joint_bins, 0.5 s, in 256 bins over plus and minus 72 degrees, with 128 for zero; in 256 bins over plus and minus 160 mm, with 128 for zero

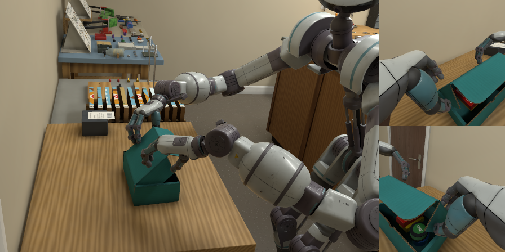R joints 53 44 -39 103 70 -37 9, 747 -103 928, 13 54 -83, 83 39 39, 46, tips 22 25 153, 30 91 154, 6 91 155. L joints 51 46 -34 114 49 -51 33, 721 129 964, 15 -43 -89, -92 26 -28, 59, tips 21 -19 153, 30 -99 155, 6 -99 154. Torso joints 491. Base. Camera 949 1169 1610, -25 -87 -43, -97 24 9

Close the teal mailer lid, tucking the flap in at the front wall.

128 128 128 128 128 128 128 94 127 128 127 128 128 128 128 128 128 155 109 113 132 112 69 157 151 128 129 128 128 128 128 128 128 128 128 128 128 128
